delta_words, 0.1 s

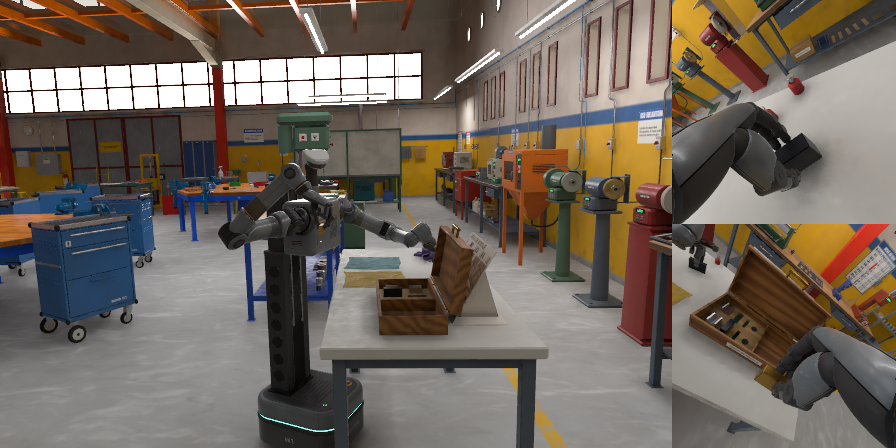R -59 274 1822, 0 100 -1, 99 0 -13, 8, tips 17 33 123, 24 58 125, 6 58 124, -14 43 56. L 486 583 2303, -1 100 0, -91 -1 -40, 40, tips 17 -19 123, 26 -75 125, 6 -75 125, -13 -40 67. Base. Camera 1429, 0 15 99, 100 3 0

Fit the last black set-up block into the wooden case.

R up 1 close 8t504525490i499484493m500490495r500500500 L right 0 close 6t500495501i500505500m500505500r500500500 B500500500
